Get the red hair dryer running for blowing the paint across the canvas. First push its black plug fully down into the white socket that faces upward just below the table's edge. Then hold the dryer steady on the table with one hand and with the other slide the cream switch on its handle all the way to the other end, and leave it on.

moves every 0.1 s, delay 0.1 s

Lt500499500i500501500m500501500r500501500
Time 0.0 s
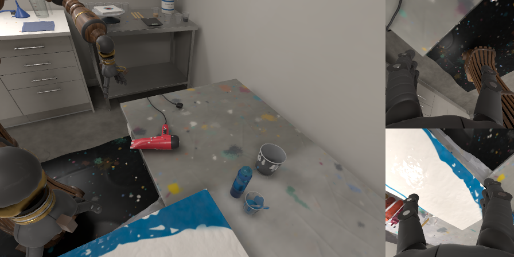C544 R445619285500600500529500596126t500425645i523574647m500574647r477574647e367588309 L412656480500600500471500404126t500576645i523426647m500426647r477426647e350564529

R504498511503494496500 L507495503t500491500i500509500m500509500r500509500
R511497529508486491500 L518488507t500488500i500512500m500512500r500512500
R515495540511481488500 L530481512500500499500t500489500i500511500m500511500r500511500
R515493544512479487500 L541475516501501498500t500491500i500511500m500511500r500511500
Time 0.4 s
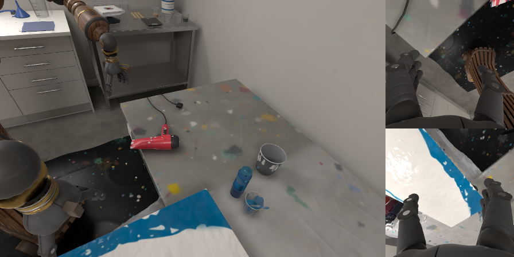C544 R448618294508599509515490598126t500425645i523574647m500574647r477574647e367590311 L417653482500600500471500404113t500567645i523436647m500436647r477436647e351563529

R513492545512479488500 L546471518501501497500t500493500i500511500m500511500r500511500
R511491545512479489500 L546470518500501497500t500494500i500511500m500511500r500511500
R509489546513479489500 L546470518501501496500t500494500i500511500m500511500r500511500
R508487548513478489500 L546470518501501495500t500493500i500504500m500504500r500504500
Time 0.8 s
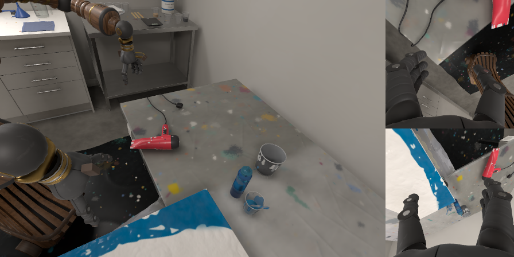C544 R453614315518593532479472594126t500425645i523574647m500574647r477574647e366593316 L437640491504600501469502405093t500559646i523448647m500448647r477448647e356569525

R507486549512478490500 L546469519501502495500t500492499i500504500m500504500r500504500
R506486550512478490500 L546470519502502495500t500491499
R505485550512478490500 L547470519502501494500t500498500i500504500m500504500r500504500
R505484550512478490500 L546470519501501494500t500485499i500511499m500511499r500511499
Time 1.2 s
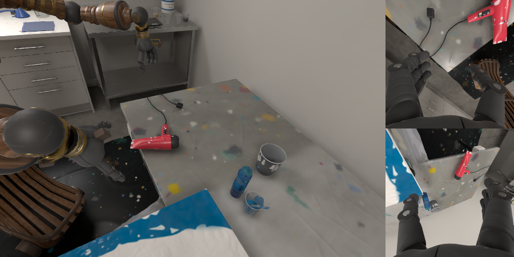C544 R455608338517582555445461574126t500425645i523574647m500574647r477574647e368592322 L458626500511599502467505406080t500551645i523453647m500453647r477453647e366580517

R506484550512478490500 L546469519501502494500t500498500i500501500m500501500r500501500
R506485550512478491500 L546469519502502494500t500486499i500506500m500506500r500506500
R505487544511481492500 L545471519502501494500t500503500i500495500m500495500r500495500
R505490534509486493500 L542473518502501494500
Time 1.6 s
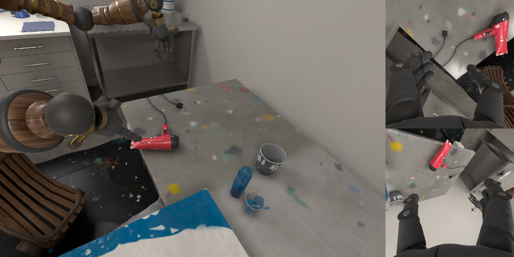C544 R457601361505568573419460543126t500425645i523574647m500574647r477574647e372587329 L478613509519598502465509407067t500543645i523458647m500458647r477458647e383581504

R504493524506489495500 L539474516502501494500
R502494517505492497500 L533477514502501495500
R501496511503495498500 L526481512502501496500
R500498505 L518487509
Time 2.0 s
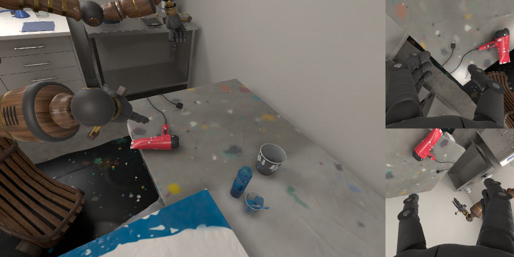C544 R458598371497561579411462526126t500425645i523574647m500574647r477574647e376580332 L494602516525597502464512408075t500547645i523454646m500454646r477454646e399571493

L511492506
hold
L501499501501500499500
hold
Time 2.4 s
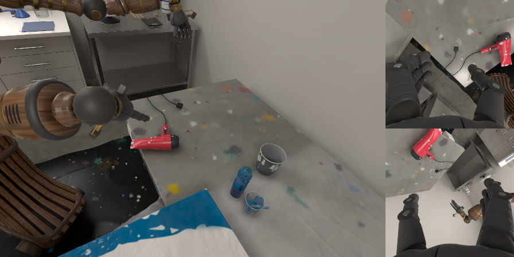C544 R458598372497561579411462525126t500425645i523574647m500574647r477574647e376579333 L498599518526596503464513408075t500547645i523454646m500454646r477454646e404564489

hold
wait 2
R499501500 L500501501
R499504500e499506500 L500504501e499505501
R500507500e500510500 L499507500e499510501
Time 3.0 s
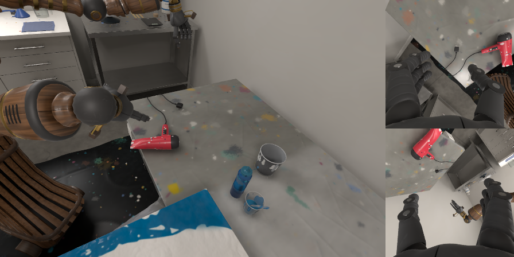C544 R458598372497561579411462525126t500425645i523574647m500574647r477574647e376579333 L498600519527596504464514408075t500547645i523454646m500454646r477454646e404564489

R500511500e500512500 L499510500e499513501
R500514500e499514500 L500513500e500514500
R500517500e499518500 L500517500e500518500
R499520500e500522500 L500521500e500521500
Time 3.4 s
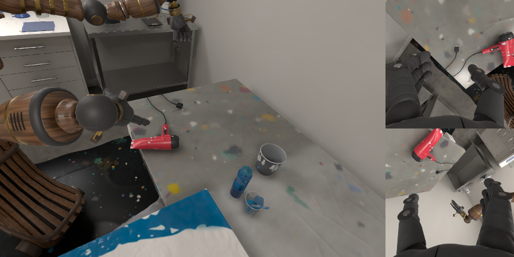C544 R458603372497561579411462525126t500425645i523574647m500574647r477574647e376584333 L498605519527596504464514408075t500547645i523454646m500454646r477454646e404570489

R499523500e499523500 L500523500e499523500
R500525500e499523500 L500525500e499524500
R500527500e499523500 L500527500e499525501
R500525500e499523500 L499525500e499524500
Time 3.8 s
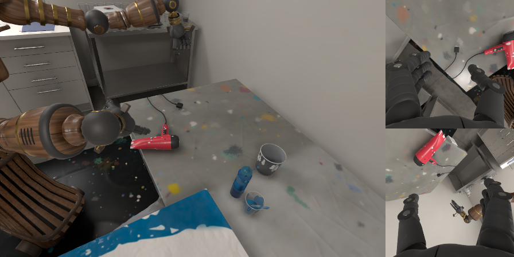C544 R458613372497561579411462525126t500425645i523574647m500574647r477574647e376594333 L498615519527596504464514408075t500547645i523454646m500454646r477454646e404580489

R500521500e499522500 L499521500e499522500
R499520500e499522500 L500520500e499522500
R499521500e499522500 L500521500e500522500
R499521500e500522500 L499521500e499522500
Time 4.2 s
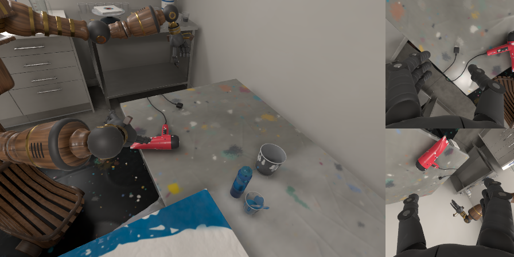C544 R458624372497561579411462526126t500425645i523574647m500574647r477574647e376605333 L498626519527596504464514408075t500547645i523454646m500454646r477454646e404590489

R500521500e500521500 L499521500e499522501
R500520500e500521500 L500520500e500521500
R500520500e500522500 L500520500e500521500
R499521500e500522500 L500521500e499522500
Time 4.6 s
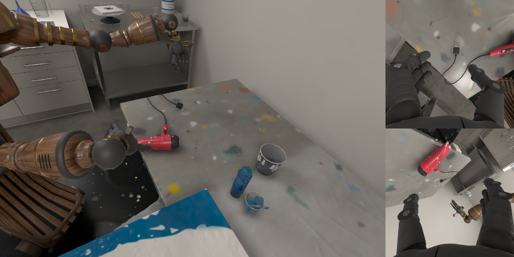C544 R458634372497561579411462525126t500425645i523574647m500574647r477574647e376614333 L498636519527596504464514408075t500547645i523454646m500454646r477454646e404600489

R499522500e499522500 L499522500e499522501
R500520500e500521500 L499520500e499521501
R500520500e500521500 L500520500e500522500
R500520500e500522500 L500519500e500521500
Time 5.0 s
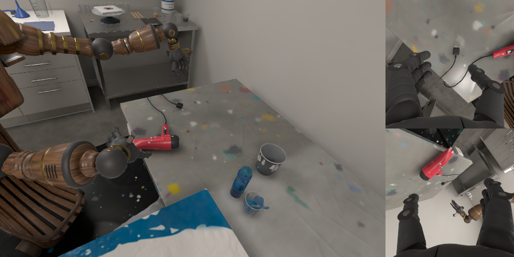C544 R458644372497561579411462525126t500425645i523574647m500574647r477574647e376624333 L498645519527596504464514408075t500547645i523454646m500454646r477454646e403609489

R499521500e500522500 L500520499e500522500
R499521500e499522500 L500521500e499522500
R500521500e499522500 L499522500e499522500
R500521500e500522500 L499521500e499522501
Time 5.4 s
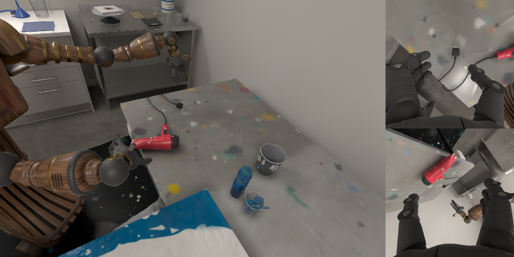C544 R458653372497561579411462525126t500425645i523574647m500574647r477574647e376634333 L498655519527596504464514408075t500547645i523454646m500454646r477454646e404619489

R500521500e500522500 L500521500e500522500
R500522500e499522500 L500522500e500522500
R500521500e499522500 L500521500e500522500
R499521500e499522500 L500521500e499522500
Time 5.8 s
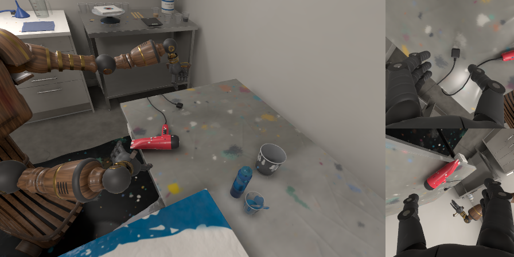C544 R458663372497561579411462526126t500425645i523574647m500574647r477574647e376643333 L498665519527596504464514408075t500547645i523454646m500454646r477454646e404629489

R499520500e499522500 L500521500e499522501
R500521500e499522500 L499521500e499522501
R500522500e500522500 L499521500e499522501
R500521500e500522500 L500520500e500521500
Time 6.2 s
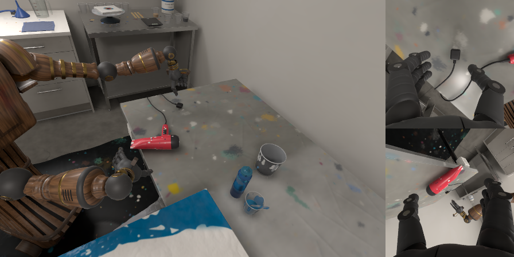C544 R458673372497561579411462526126t500425645i523574647m500574647r477574647e376653333 L498675519527596504464514408075t500547645i523454646m500454646r477454646e403639489

R500520500e500522500 L500520500e500521500
R499519500e500522500 L500520500e500522500
R499517500e500522500 L500517500e500521500
R500514500e500518500 L500514500e500518500
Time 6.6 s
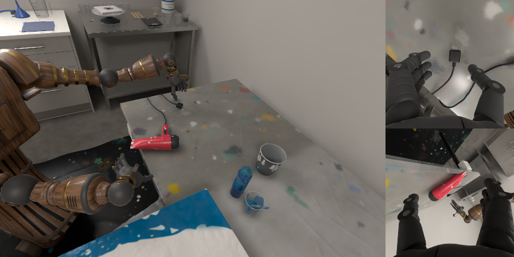C544 R458682372497561579411462525126t500425645i523574647m500574647r477574647e376663333 L498684519527596504464514408075t500547645i523454646m500454646r477454646e404648489

R500511500e500513500 L500510500e499512500
R500507500e499508500 L499506500e498507501
R499504500 L499503500
hold
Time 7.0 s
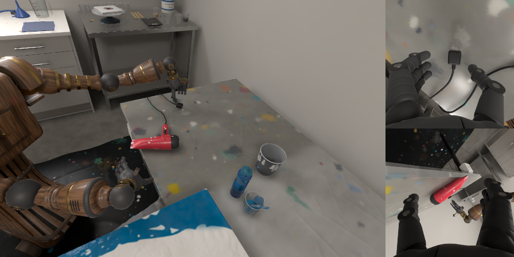C544 R458687372497561579411462526126t500425645i523574647m500574647r477574647e376669333 L498689519527596504464514408075t500547645i523454646m500454646r477454646e404654489

hold
R500500500
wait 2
L501509496501499502500t500495500i500505500m500505500r500505500
L502517492502498504500
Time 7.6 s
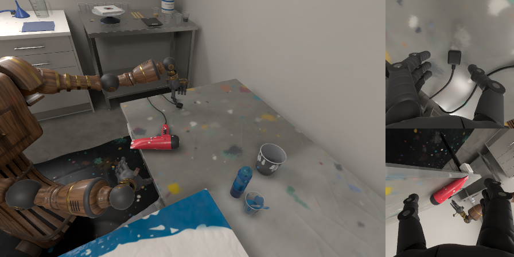C544 R458688372497561579411462525126t500425645i523574647m500574647r477574647e376669333 L498689519527596504464514408075t500547645i523454646m500454646r477454646e404654489

L503521492501499504500i500505500m500505500r500505500
L503521496501499503500t500496500i500505500m500505500r500505500
L503517499t500496500i500505500m500505500r500505500
L502513501t500495500i500505500m500505500r500505500
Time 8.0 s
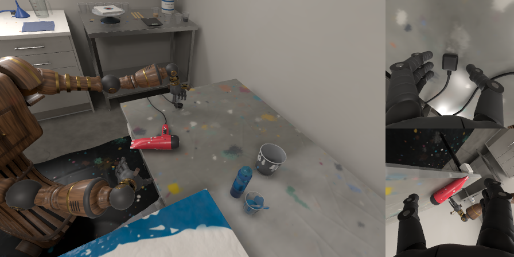C544 R458688372497561579411462525126t500425645i523574647m500574647r477574647e376669333 L499698516521598506465513407066t500543645i523459646m500459646r477459646e407653484

L501509501t500495500i500505500m500505500r500505500
L501505500t500495500i500505500m500505500r500505500
L501502500t500495500i500505500m500505500r500505500
Lt500495500i500505500m500505500r500505500
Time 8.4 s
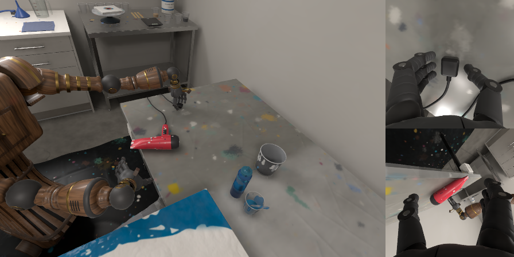C544 R458688372497561579411462525126t500425645i523574647m500574647r477574647e376669333 L500702516521598506465514407055t500538645i523465646m500465646r477465646e407652483

Lt500495500i500505500m500505500r500505500
Lt500495500i500505500m500505500r500505500
Lt500495500i500505500m500505500r500505500
Lt500494500i500505500m500505500r500505500
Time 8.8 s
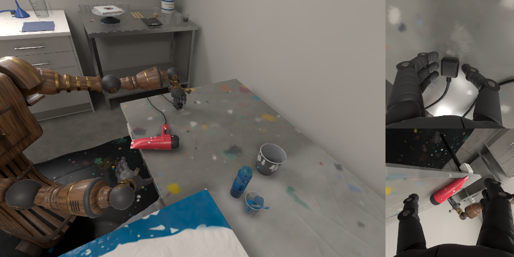C544 R458688372497561579411462525126t500425645i523574647m500574647r477574647e376669333 L500703516521597506465514407045t500533645i523470647m500470647r477470647e408652483

Lt500494500i500505500m500505500r500505500
Lt500494500i500505500m500505500r500505500
Lt500494500i500505500m500505500r500505500
Lt500499500i500505500m500499500r500501500
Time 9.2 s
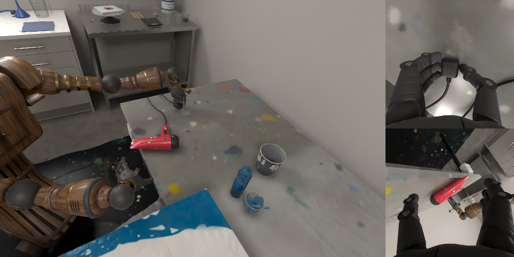C544 R458688372497561579411462525126t500425645i523574647m500574647r477574647e376669333 L500703516521597506465514407034t500528645i523476647m500476647r477476647e408652483

L500498500t500494498i500502499m500502499r500502499
L500495500t500480493i500508497m500510497r500509497
L500486499499501499500t500467485i500515495m500517495r500517495
L501476499498502497500i500516494m500517494r500517494
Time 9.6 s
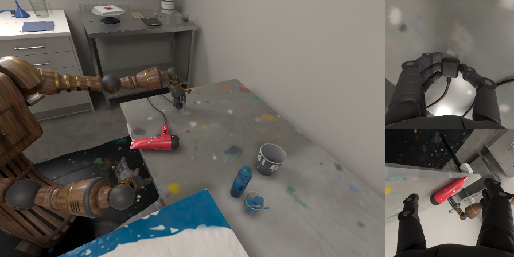C544 R458688372497561579411462525126t500425645i523574647m500574647r477574647e376669333 L500702516521598506465514407032t500526645i523478646m500476646r477477646e408652483

L504480496495505492500t500469485i500517494m500518494r500518494
L508492492491510486500t500467483i500518494m500520493r500520493
L507500489490512482500t500465482i500518494m500521493r500521493
L505501489490512480500m500522492r500521492
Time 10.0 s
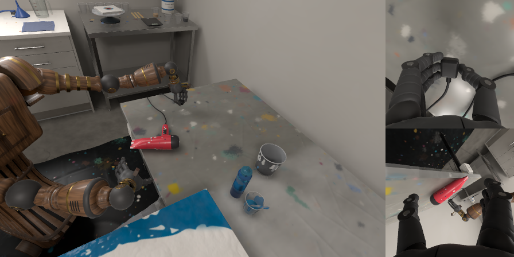C544 R458688372497561579411462525126t500425645i523574647m500574647r477574647e376669333 L503695514534594497459512410030t500524644i523480646m500476646r477477646e404656488

L503501487489511479500i500507498m500523492r500522492
L501501486489509478500
L499502485489506477500
L499502483488503477500
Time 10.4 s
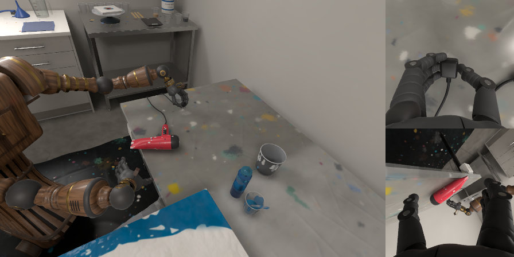C544 R458688372497561579411462525126t500425645i523574647m500574647r477574647e376669333 L505695508560577478449515416029t500523644i523485644m500476646r477477646e389667501

L498500481487500478500
L496499479486498478500
L492498477486495479500
L488497475486493480500
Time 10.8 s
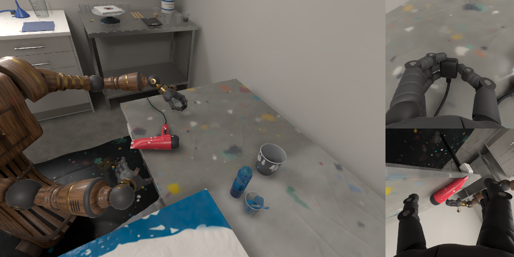C544 R458688372497561579411462525126t500425645i523574647m500574647r477574647e376669333 L505695500581548467454518413029t500523644i523485645m500476646r477477646e372672512

L481495472485492480500
L474493470484491481500
L465491470484490482500
L458490471485490484500
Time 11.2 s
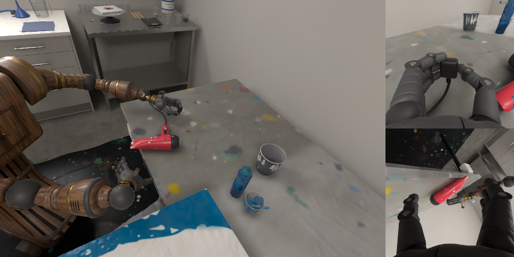C544 R458688372497561579411462525126t500425645i523574647m500574647r477574647e376669333 L497693488595514471470511405029t500523644i523485645m500476646r477477646e358674517

L452490472487491486500
L448491475489492487500
L445494479491493490500m500524492r500523491
L444497482493495492500
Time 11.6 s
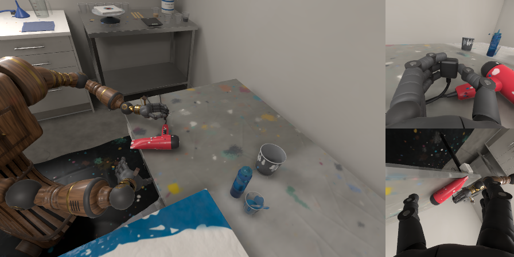C544 R458688372497561579411462525126t500425645i523574647m500574647r477574647e376669333 L477689475598489485485497401029t500523644i523485645m500476646r477477646e345675521

L444500484494496493500
L443503486496496494500
L443506488498496496500
L444510489499497498500
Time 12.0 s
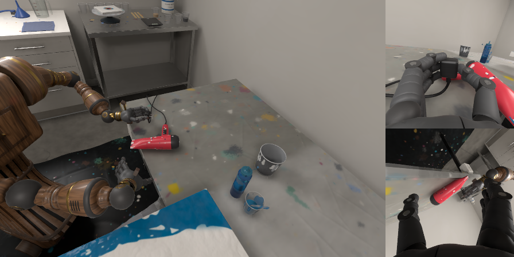C544 R458688372497561579411462525126t500425645i523574647m500574647r477574647e376669333 L452690468598479494492490401029t500523644i523485645m500476646r477477646e331675522

L445515490500496499500
L446519493502495501500
L452523496503493502500t500467483i500506498m500524491
L461526499503491503500
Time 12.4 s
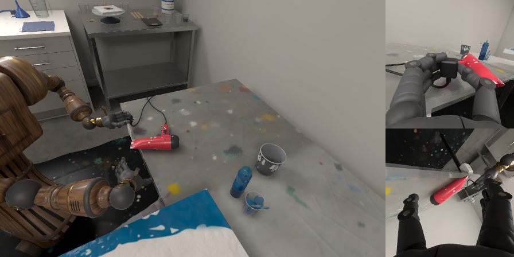C544 R458688372497561579411462525126t500425645i523574647m500574647r477574647e376669333 L427696463598479501499491400029t500523644i523485644m500476646r477477646e307682515

L467531501503489504500
L474537504502486504500
L480542507502484505500i500504500m500525491
L485546508502482504500
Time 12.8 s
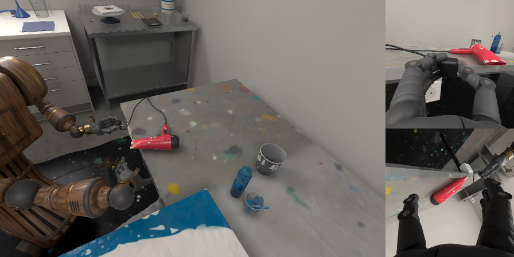C544 R458688372497561579411462525126t500425645i523574647m500574647r477574647e376669333 L411709463597482518518495402029t500523644i523486644m500476646r477477646e283692490

L488552508501479502500
L491549507501479500500
L494539506502483499500
L500526506502488499500
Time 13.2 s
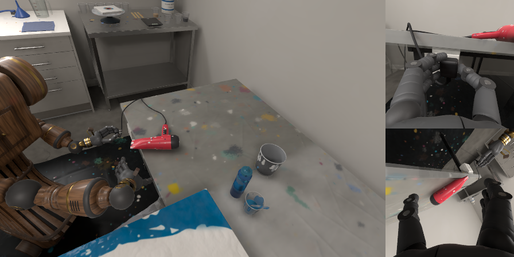C544 R458688372497561579411462525126t500425645i523574647m500574647r477574647e376669333 L405730467587484546547498412029t500523644i523486645m500476646r477477646e280703464

L507514507501493500500
L508505506
Lr500524490
L500500500499500500500
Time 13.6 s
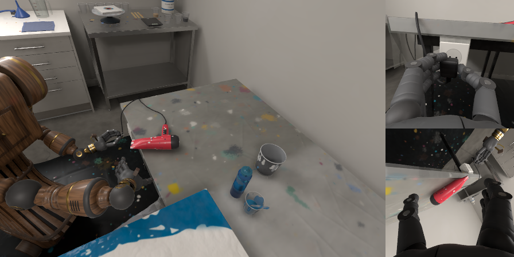C544 R458688372497561579411462525126t500425645i523574647m500574647r477574647e376669333 L407738470581482556557500418029t500523644i523486645m500476646r477477646e287708460

hold
hold
hold
hold
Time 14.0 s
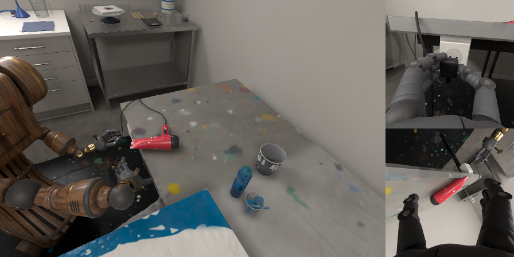C544 R458688372497561579411462525126t500425645i523574647m500574647r477574647e376669333 L407738470581482556557500418029t500523644i523486645m500476646r477477646e287708460

hold
hold
hold
hold
